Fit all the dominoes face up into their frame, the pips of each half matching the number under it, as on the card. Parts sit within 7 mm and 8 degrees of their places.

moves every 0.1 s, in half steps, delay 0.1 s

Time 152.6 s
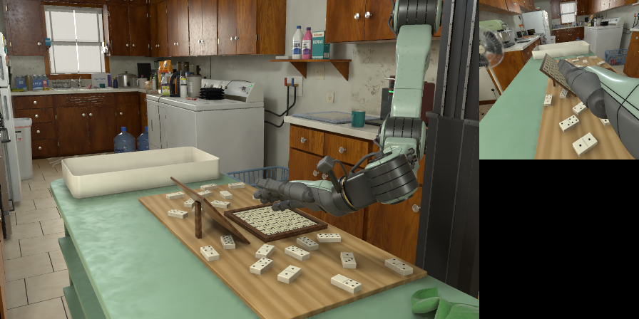C513 R512583449431573497482487597033t569624589i534668620m506684622r477674617e594548500

R441452496506498496500
R449460498506498496500
R456466498503498497500
R467474498503498499500
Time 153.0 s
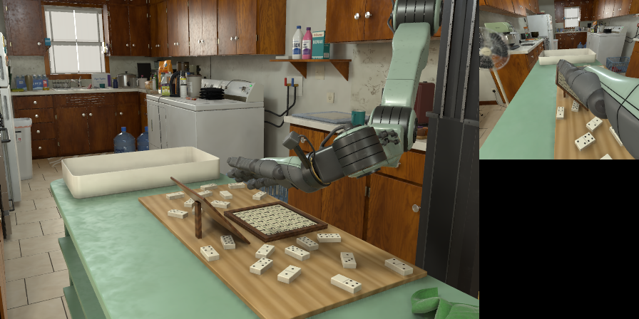C513 R499572448434575500480482596033t569624589i534668620m506684622r477674617e586540496

R477482499503498499500
R487490499
hold
hold
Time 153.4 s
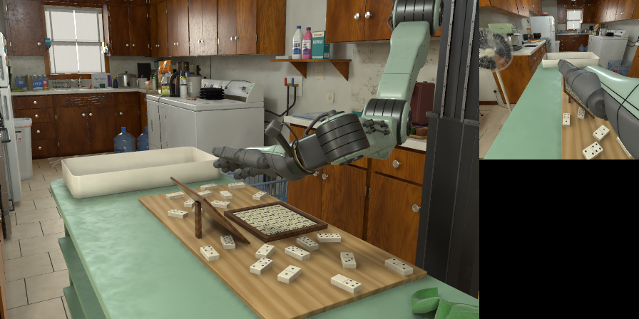C513 R493568448435576500478481596033t569624589i534668620m506684622r477674617e582536494

hold
R500508500e500508500
R500518500e500520500
R500530500e500532500
R500540500e500540500
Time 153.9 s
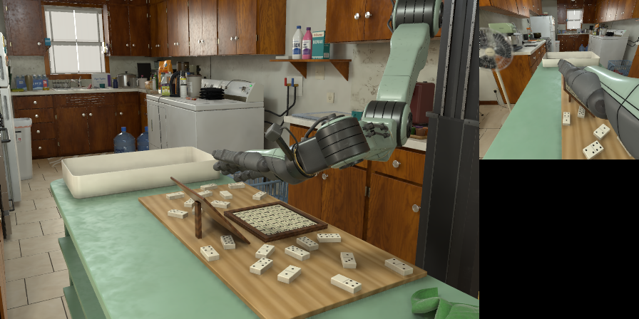C513 R493570448435576500478481596033t569624589i534668620m506684622r477674617e582539494

R500550500e500544500
R500556500e500544500
R500548500e500542500
R500540500e500542500
